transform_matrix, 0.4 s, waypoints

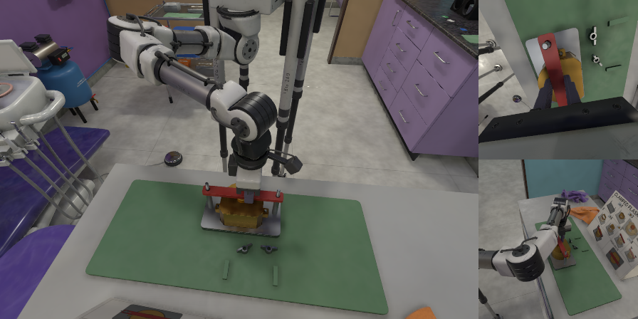R 672 223 104, -1 0 -100, 95 30 -1, 24. Base. Camera 965 336 565, -61 -29 -74, -41 91 -1
matrix: -0.303 0.953 -0.006 0.672 0.953 0.303 -0.002 0.223 0.000 -0.006 -1.000 0.104; gripper: 0.024
base: 0.000 0.000 0.000

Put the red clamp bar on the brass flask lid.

matrix: -0.303 0.953 -0.005 0.672 0.953 0.303 -0.002 0.223 0.000 -0.005 -1.000 0.104; gripper: 0.038
